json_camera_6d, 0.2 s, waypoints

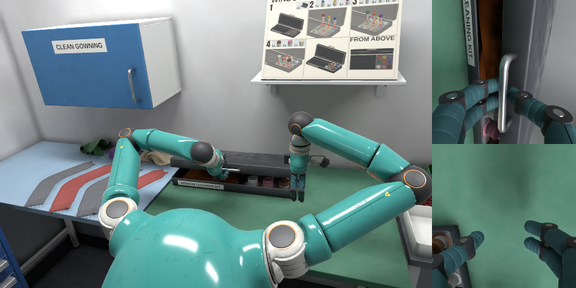R 263 148 989, 11 86 49, -32 50 -80, 49, tips 0 -34 146, 12 33 147, -12 33 147. L 31 96 1188, 32 29 90, 16 -95 25, 1, tips 0 9 145, 12 -8 146, -12 -10 145. Base. Camera 698, -8 -91 -42
{"right": {"position": [0.263, 0.148, 0.989], "rotation": [0.940, 0.071, -0.333, -0.323, 0.499, -0.804], "gripper": 0.049, "thumb": [0.000, -0.034, 0.146], "index": [0.012, 0.033, 0.147], "middle": [-0.012, 0.033, 0.147]}, "left": {"position": [0.031, 0.096, 1.188], "rotation": [-0.934, -0.066, 0.352, 0.163, -0.953, 0.254], "gripper": 0.001, "thumb": [0.000, 0.009, 0.145], "index": [0.012, -0.008, 0.146], "middle": [-0.012, -0.010, 0.145]}, "base": [0.000, 0.000, 0.000]}

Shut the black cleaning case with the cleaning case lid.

{"right": {"position": [0.262, 0.147, 0.988], "rotation": [0.940, 0.071, -0.333, -0.323, 0.500, -0.804], "gripper": 0.050, "thumb": [0.000, -0.034, 0.146], "index": [0.012, 0.033, 0.147], "middle": [-0.012, 0.033, 0.147]}, "left": {"position": [0.029, 0.109, 1.187], "rotation": [-0.934, -0.067, 0.352, 0.171, -0.946, 0.276], "gripper": 0.000, "thumb": [0.000, 0.001, 0.141], "index": [0.012, -0.002, 0.143], "middle": [-0.012, -0.002, 0.142]}, "base": [0.000, 0.000, 0.000]}
